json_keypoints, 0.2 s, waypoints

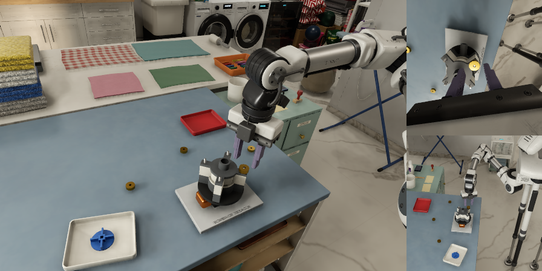R 552 144 171, 0 1 -100, -90 -43 0, 40. Base. Camera 189 476 582, 70 -40 -60, -45 -89 7
{"arm": {"points": [552.7, 142.9, 290.6, 579.3, 156.5, 170.6, 525.1, 130.9, 170.6]}, "base": [0.0, 0.0, 0.000]}

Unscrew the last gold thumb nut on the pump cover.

{"arm": {"points": [553.5, 143.8, 268.6, 579.3, 156.8, 148.3, 525.3, 130.8, 148.9]}, "base": [-0.2, 0.1, 0.000]}
